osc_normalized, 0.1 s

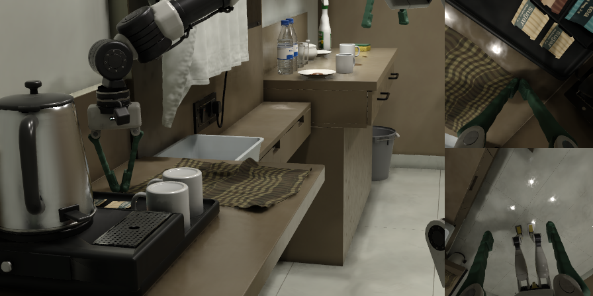R 512 23 1010, 0 0 -100, 0 -100 0, 124. L 145 995 770, 0 -1 -100, 35 94 -1, 0. Camera -1188 1466 1182, 86 -45 -24, -47 -88 -3

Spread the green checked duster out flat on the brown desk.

[0.000, 0.000, 0.000, 0.000, 0.000, 0.000, -1.00, -0.006, -0.006, 0.028, 0.000, 0.000, 0.000, 0.97]
